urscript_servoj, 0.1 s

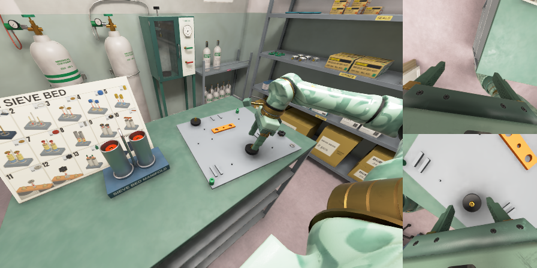R joints 129 96 -119 115 -115 96 -59, 394 -452 77, 14 17 -98, 75 -66 -1, 75. L joints 157 74 -128 110 154 -127 78, 409 406 232, 0 0 -100, 0 -100 0, 110. Torso joints 275. Base. Head -34 40. Camera 162 -48 459, 63 -43 -65, -56 -83 0
servoj([2.2512, 1.6731, -2.0773, 1.9998, -2.0136, 1.6805, -1.0323]) # right
rq_move(82) # right
servoj([2.7411, 1.2870, -2.2405, 1.9132, 2.6851, -2.2085, 1.3528]) # left
rq_move(0) # left
set_torso([0.275])
set_base([0.000, 0.000, 0.0000])
set_head([-0.5982, 0.7015])

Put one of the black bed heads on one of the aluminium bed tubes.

servoj([2.2461, 1.6744, -2.0754, 1.9952, -2.0218, 1.6839, -1.0402]) # right
set_head([-0.5961, 0.7014])
